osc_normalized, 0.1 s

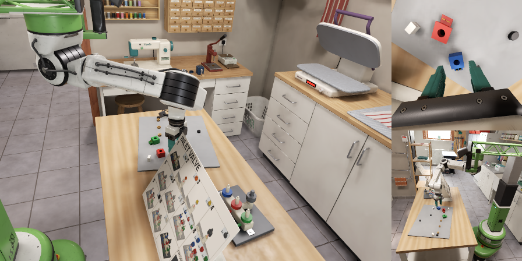R 704 62 74, 0 -1 -100, 74 67 0, 49. Base. Camera 466 -865 769, 28 80 -53, 95 -29 7

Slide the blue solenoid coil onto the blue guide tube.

[-0.001, 0.002, -0.054, 0.000, 0.000, 0.007, -0.05, 0.000, 0.000, 0.000]
